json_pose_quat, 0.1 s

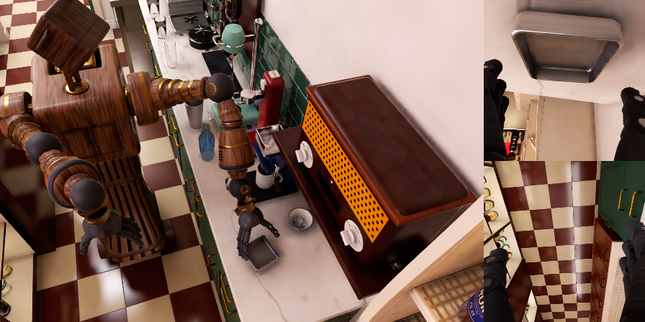R 666 37 353, 0 0 -100, 0 100 0, 126, tips 0 -75 145, 23 74 147, 0 74 147, -23 74 147. L 669 498 75, 59 16 -79, -26 97 0, 126, tips 0 76 145, 23 -74 147, 0 -74 147, -23 -74 146. Camera 1214 190 1297, -59 23 -77, 32 95 4
{"right": {"position": [0.666, 0.037, 0.353], "rotation": [0.001, 0.000, -1.000, 0.000], "gripper": 0.126, "thumb": [0.000, -0.075, 0.145], "index": [0.023, 0.074, 0.147], "middle": [0.000, 0.074, 0.147], "ring": [-0.023, 0.074, 0.147]}, "left": {"position": [0.669, 0.498, 0.075], "rotation": [0.323, -0.124, 0.937, 0.045], "gripper": 0.126, "thumb": [0.000, 0.076, 0.145], "index": [0.023, -0.074, 0.147], "middle": [0.000, -0.074, 0.147], "ring": [-0.023, -0.074, 0.146]}}

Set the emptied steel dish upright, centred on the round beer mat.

{"right": {"position": [0.665, 0.037, 0.353], "rotation": [0.000, 0.000, -1.000, 0.000]}, "left": {"position": [0.637, 0.489, 0.104], "middle": [0.000, -0.073, 0.147]}}
